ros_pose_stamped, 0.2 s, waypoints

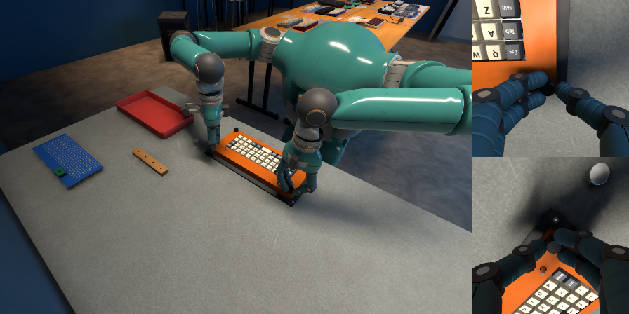R 519 -134 46, 0 -1 -100, -74 -68 1, 8, tips 0 -12 146, 12 12 146, -12 15 147. L 512 140 46, 0 0 -100, 6 100 0, 8, tips 0 13 146, 12 -11 147, -12 -12 147. Base. Camera 887 257 501, -56 -46 -69, -64 76 1
right_pose: {position: {x: 0.5191, y: -0.1341, z: 0.0463}, orientation: {x: 0.916, y: -0.402, z: 0.003, w: 0.005}}
right_gripper: {position: 0.0083}
right_thumb: {thumb_x: 0.0000, thumb_y: -0.0123, thumb_z: 0.1456}
right_index: {index_x: 0.0115, index_y: 0.0116, index_z: 0.1458}
right_middle: {middle_x: -0.0115, middle_y: 0.0145, middle_z: 0.1466}
left_pose: {position: {x: 0.5120, y: 0.1404, z: 0.0461}, orientation: {x: -0.029, y: -1.000, z: 0.001, w: 0.002}}
left_gripper: {position: 0.0079}
left_thumb: {thumb_x: 0.0000, thumb_y: 0.0135, thumb_z: 0.1458}
left_index: {index_x: 0.0115, index_y: -0.0113, index_z: 0.1468}
left_middle: {middle_x: -0.0115, middle_y: -0.0118, middle_z: 0.1471}
base: {forward: 0.0000, left: 0.0000, turn_left: 0.000}

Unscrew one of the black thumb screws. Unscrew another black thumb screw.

right_pose: {position: {x: 0.5197, y: -0.1354, z: 0.0473}, orientation: {x: 0.794, y: -0.608, z: 0.006, w: 0.001}}
right_gripper: {position: 0.0130}
right_thumb: {thumb_x: 0.0000, thumb_y: -0.0145, thumb_z: 0.1455}
right_index: {index_x: 0.0115, index_y: 0.0139, index_z: 0.1457}
right_middle: {middle_x: -0.0115, middle_y: 0.0166, middle_z: 0.1465}
left_pose: {position: {x: 0.5133, y: 0.1410, z: 0.0472}, orientation: {x: -0.270, y: -0.963, z: 0.000, w: 0.002}}
left_gripper: {position: 0.0147}
left_thumb: {thumb_x: 0.0000, thumb_y: 0.0175, thumb_z: 0.1458}
left_index: {index_x: 0.0115, index_y: -0.0153, index_z: 0.1468}
left_middle: {middle_x: -0.0115, middle_y: -0.0168, middle_z: 0.1471}
base: {forward: 0.0000, left: -0.0001, turn_left: 0.000}
